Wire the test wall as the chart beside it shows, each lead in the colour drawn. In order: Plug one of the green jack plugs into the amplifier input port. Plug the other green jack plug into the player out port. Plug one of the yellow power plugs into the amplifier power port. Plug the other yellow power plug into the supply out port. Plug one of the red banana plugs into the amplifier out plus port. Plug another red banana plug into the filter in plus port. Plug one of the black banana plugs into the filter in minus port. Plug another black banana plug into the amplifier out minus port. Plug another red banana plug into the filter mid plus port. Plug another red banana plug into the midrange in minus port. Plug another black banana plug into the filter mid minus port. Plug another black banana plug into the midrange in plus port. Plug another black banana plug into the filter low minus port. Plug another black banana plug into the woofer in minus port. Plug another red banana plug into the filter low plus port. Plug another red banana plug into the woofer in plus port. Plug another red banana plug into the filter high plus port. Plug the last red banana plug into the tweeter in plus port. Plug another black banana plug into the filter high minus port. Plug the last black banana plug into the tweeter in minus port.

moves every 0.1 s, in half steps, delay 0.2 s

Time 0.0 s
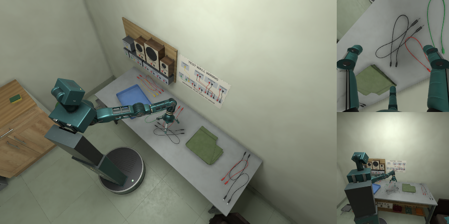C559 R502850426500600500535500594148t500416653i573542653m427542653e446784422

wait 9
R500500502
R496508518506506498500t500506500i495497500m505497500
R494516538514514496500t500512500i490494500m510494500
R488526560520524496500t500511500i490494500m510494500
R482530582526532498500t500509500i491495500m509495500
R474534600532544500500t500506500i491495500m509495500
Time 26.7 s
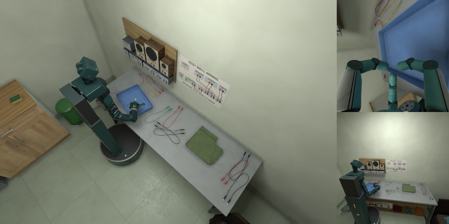C559 R418870495484559579469573439022t500481637i517510637m483510637e374884468

R620498450476520508500
R626498468472520510500
R630504492470522510500
R630512516466526508500
R622522538464534504500
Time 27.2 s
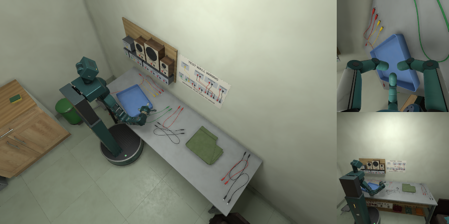C559 R449869480493572570451559435022t500481637i517510637m483510637e396875456

R612530552464542500500
R598538556466550492500
R586540554466552484500
R572546548470546478500
R558550542476538474500
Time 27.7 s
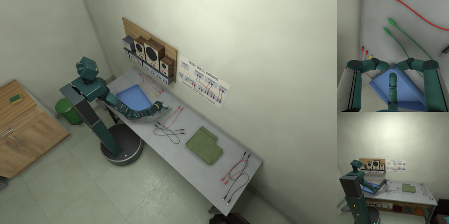C559 R480876488509589545428537441022t500481637i517510637m483510637e409870464

R540552530484522482500
R524548520
R512530510498502496500
R504512504
hold
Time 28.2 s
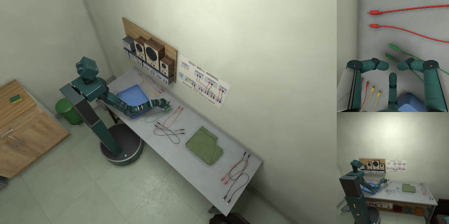C559 R494889496531592524420539455022t500481637i517510637m483510637e404874475

hold
R498514506502496494500
R498530514504490488500
R496542518504486482500
R496544520504486480500
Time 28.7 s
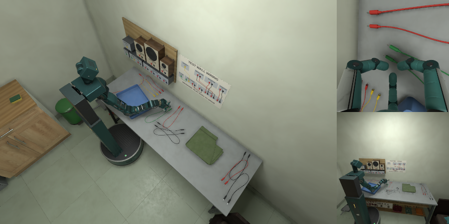C559 R494891497533591525421541455022t500481637i517510637m483510637e402875476

R500542516504490486500
R508534514502496492500
R510526510502498496500
R510520508
R506514504
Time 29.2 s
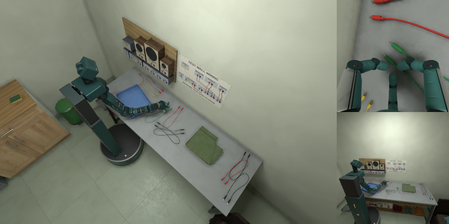C559 R495902502542585531432552449022t500481637i517510637m483510637e395879476

R504508504
hold
hold
Ri499500500
hold
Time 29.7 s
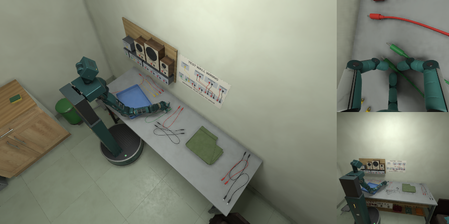C559 R496905503543585532432553449022t500481637i517510637m483510637e395878476

hold
R500502502t500505500i495497500m505497500
R502504502
Rt500505500
R500504500t500505500i495497500m505497500
